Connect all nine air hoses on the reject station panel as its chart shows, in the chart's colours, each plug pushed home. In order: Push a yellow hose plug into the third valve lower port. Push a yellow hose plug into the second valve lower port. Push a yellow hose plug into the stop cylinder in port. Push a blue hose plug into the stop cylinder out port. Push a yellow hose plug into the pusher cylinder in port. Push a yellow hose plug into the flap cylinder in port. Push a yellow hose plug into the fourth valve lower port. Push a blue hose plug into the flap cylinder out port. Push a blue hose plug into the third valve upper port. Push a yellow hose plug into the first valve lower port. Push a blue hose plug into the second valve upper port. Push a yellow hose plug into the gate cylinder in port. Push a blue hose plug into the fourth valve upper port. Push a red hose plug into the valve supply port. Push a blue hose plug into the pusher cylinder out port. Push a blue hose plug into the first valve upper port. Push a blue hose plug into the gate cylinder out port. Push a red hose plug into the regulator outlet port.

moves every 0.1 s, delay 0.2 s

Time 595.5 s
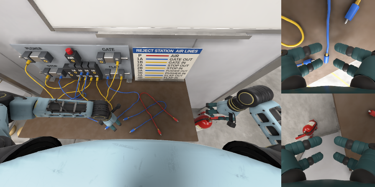C562 R599639290500600500405500531019t519482609i519518609m481518609r481482609e615587215 L457663285500600500574500433020t519518609i519482609m481482609r481518609e389576274 E501562

L490500488500500500500
Le497496498
hold
hold
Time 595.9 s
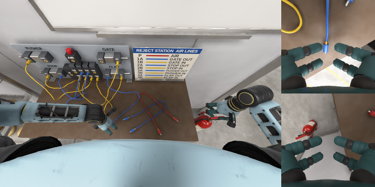C562 R599639290500600500405500531019t519482609i519518609m481518609r481482609e615587215 L454662281500600500574500433019t519518609i519482609m481482609r481518609e386574270 E501562

hold
L502507504500502500500
L504514508500505500500
L505523509500507500500
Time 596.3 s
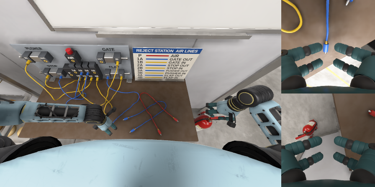C562 R599639290500600500405500531019t519482609i519518609m481518609r481482609e615587215 L454662281500600500574500433019t519518609i519482609m481482609r481518609e386574271 E501562

L504528507500507500500
L503527504
L501522501
L500513499
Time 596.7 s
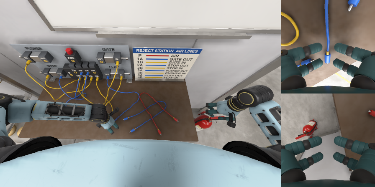C562 R599639290500600500405500531019t519482609i519518609m481518609r481482609e615587215 L455672284500600499569500427019t519518609i519482609m481482609r481518609e390578274 E501562

hold
Lt500496501i500504501m500504501r500496501
hold
Lt500496501i500504501m500504501r500496501
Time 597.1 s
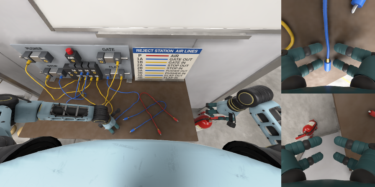C562 R599639290500600500405500531019t519482609i519518609m481518609r481482609e615587215 L456674285500600500568500427015t519515608i519484608m481484608r481516608e391579275 E501562

Lt500496501i500504501m500504501r500496501
Lt500496501i500504501m500499501r500501501
Lt500496501i500504501
Lt500496501i500504501
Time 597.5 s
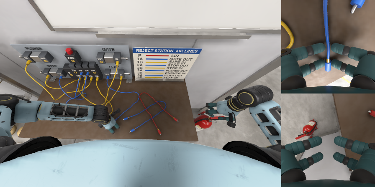C562 R599639290500600500405500531019t519482609i519518609m481518609r481482609e615587215 L456674285500600500568500427004t519510608i519489608m481487608r481513608e391579275 E501562

Lt500496501i500504501
Lt500499501i500502501
Lt500496497i500507495m500507496r500493496
L498505500t500492493i500514489m500514490r500486490
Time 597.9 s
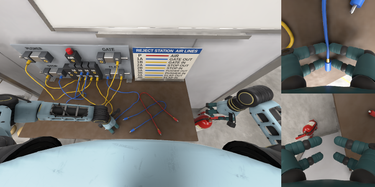C562 R599639290500600500405500531019t519482609i519518609m481518609r481482609e615587215 L456673285500600500568500427002t518508609i519490609m481485609r481514609e391579275 E501562

Lt500488490i500518484m500519485r500481485
Lm500517486r500483486
Lm500516487
L498503500500500500500
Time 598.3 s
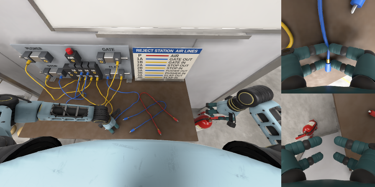C562 R599639290500600500405500531019t519482609i519518609m481518609r481482609e615587215 L456674285500600500568500427000t518507607i519492607m481489607r481512607e391579275 E501562

Li500516486
hold
Lr500484487
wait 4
Lt500490492
hold
hold
L498496499
L498486499
L497469502e490483498
L496453507e486475497
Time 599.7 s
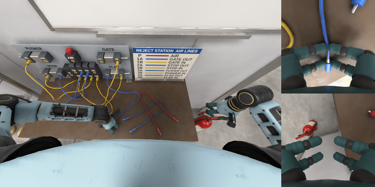C562 R599639290500600500405500531019t519482609i519518609m481518609r481482609e615587215 L455671284500600500568500427000t518507607i519492607m481489607r481512607e390579274 E501562

L492444514500509500500i500517485e484468495
L487442522499522500500
L484446528498535499500
L482452532497544499500i500516486
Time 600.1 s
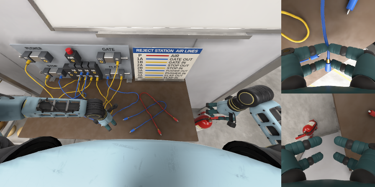C562 R599639290500600500405500531019t519482609i519518609m481518609r481482609e615587215 L453655289501600500561500421000t518506606i519493607m481489607r481512607e385569272 E501562

L482457532497549499500r500483487
L482460531497550500500
L483463530497551500500m500516487
L483467530497551501500r500483486
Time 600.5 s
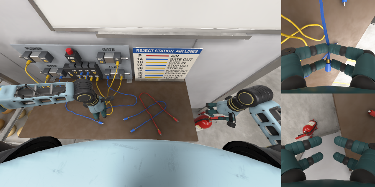C562 R599639290500600500405500531019t519482609i519518609m481518609r481482609e615587215 L447640300501600497511496401000t518506606i519494607m481489607r481511607e382560269 E501562

L482471531497551501500
L481475533497550502500e504487511
L480480536497550502500
L478484538498550503500
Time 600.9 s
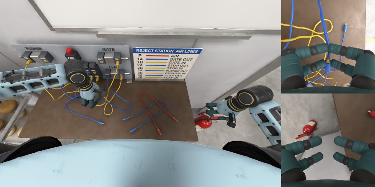C562 R599639290500600500405500531019t519482609i519518609m481518609r481482609e615587215 L441629310497600494452493412000t518506606i519494607m481489607r481511607e382556271 E501562

L477490541498550503500
L475496544499550503500
L474505548500549503500
L474515551500547503500
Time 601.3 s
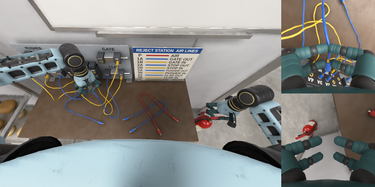C562 R599638290500600500405500531019t519482609i519518609m481518609r481482609e615587215 L433625325491599494412489455000t518506606i519494607m481489607r481511607e385553276 E501562

L478528548501537503500
L484539540501523502500e518512521
L490542528e517513518
L495538517e514513513
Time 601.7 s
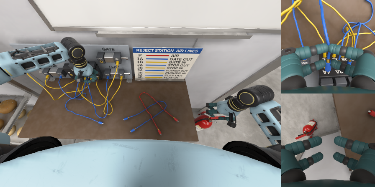C562 R599638290500600500405500531019t519482609i519518609m481518609r481482609e615587214 L425633342487599499401487499000t518506606i519494607m481489607r481511607e390556283 E501562

L499526508502501500500t500491493e509509508
L500514502
hold
hold
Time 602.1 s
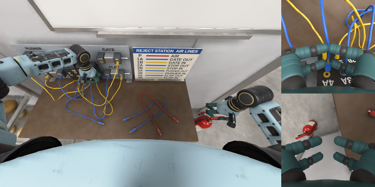C562 R599639289500600500405500531019t519482609i519518609m481518609r481482609e615587214 L424643346487599500401487502000t519506606i519494607m481489607r481511607e394560286 E501562

hold
L500499500
L502498503501499500500
L503498506501498500500
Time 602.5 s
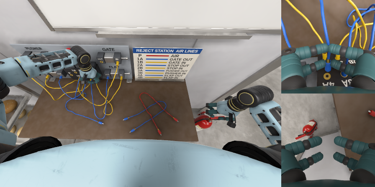C562 R599639290500600500405500531019t519482609i519518609m481518609r481482609e615587214 L424644346486599500401486502000t519506606i519494607m481489607r481511607e394560286 E501562

L503498507501498500500
L501499507
L500499507
L500500506
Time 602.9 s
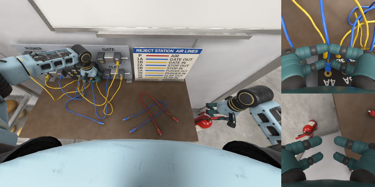C562 R599639290500600500405500531019t519482609i519518609m481518609r481482609e615587214 L425643349486599501401486500000t519506606i519494607m481489607r481511607e395560288 E501562

L500500506
L500500507
L500501508
L500501510
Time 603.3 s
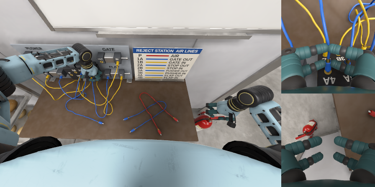C562 R599639290500600500405500531019t519482609i519518609m481518609r481482609e615587215 L425643351486599501401486500000t519506606i519494607m481489607r481511607e397561290 E501562

L500501511
L500501512
hold
hold
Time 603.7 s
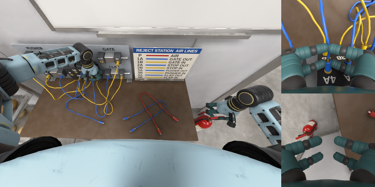C562 R599639290500600500405500531019t519482609i519518609m481518609r481482609e615587216 L425644354486599501401486500000t519506606i519494607m481489607r481511607e398561292 E501562

hold
hold
L500501504
L500501502
L500500500
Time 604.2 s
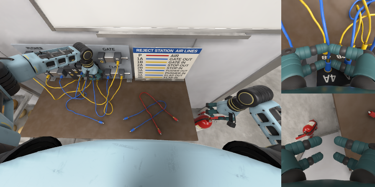C561 R599639290500600501405500531019t519482609i519518609m481518609r481482609e615587216 L425644354486599502401486500000t519506606i519494607m481489607r481511607e398561292 E501562

L501500499
L501500499
hold
Lt500496497i500510491m500512492r500488491
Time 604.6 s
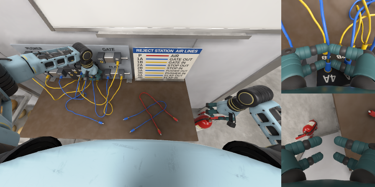C562 R599639290500600500405500531019t519482609i519518609m481518609r481482609e615587215 L425644352486599502401486500000t519506606i519494607m481489607r481511607e397561290 E501562

Lt500505501i500498498m500502499r500498498
Lt500511503i500489501m500494502r500505501
Lt500512503i500488501m500493502r500506501
Lt500511502i500490502m500493502r500506501
Lt500505501i500495501m500496501r500505501
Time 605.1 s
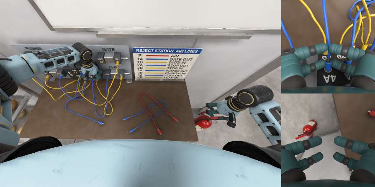C562 R599639290500600500405500531019t519482609i519518609m481518609r481482609e615587215 L425644352486599501401486500012t519515608i519486608m481485608r481515608e397561290 E501562

Lt500501501m500499501r500502501
Lt500498500r500500501
Lr500499500
hold
